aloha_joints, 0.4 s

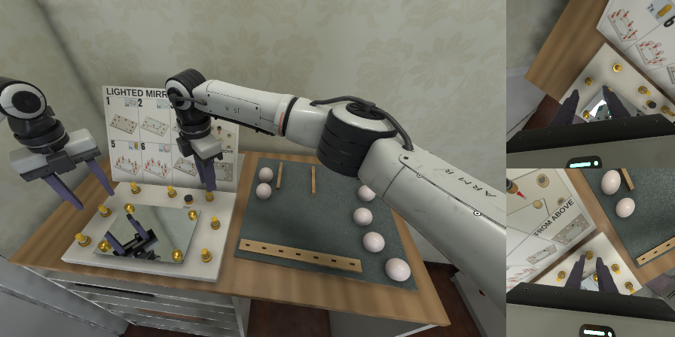R joints 85 -5 -84 49 -98 92 117, 553 32 919, 0 0 -100, -90 -44 0, 27. L joints 93 45 -97 78 92 -86 -119, 547 310 930, 1 1 -100, 49 -87 -1, 58. Torso joints 372. Base. Head -11 44. Camera 150 -15 1345, 71 -14 -70, -19 -98 0
[1.629, 0.794, -1.692, 1.357, 1.613, -1.505, -2.070, 0.46, 1.481, -0.081, -1.461, 0.853, -1.717, 1.598, 2.044, 0.21, 0.372, 0.000, 0.000, 0.000, -0.191, 0.769]

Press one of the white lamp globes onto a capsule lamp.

[1.643, 0.781, -1.695, 1.432, 1.579, -1.537, -1.701, 0.46, 1.485, 0.115, -1.446, 1.146, -1.692, 1.639, 2.051, 0.21, 0.372, 0.000, 0.000, 0.000, -0.190, 0.769]
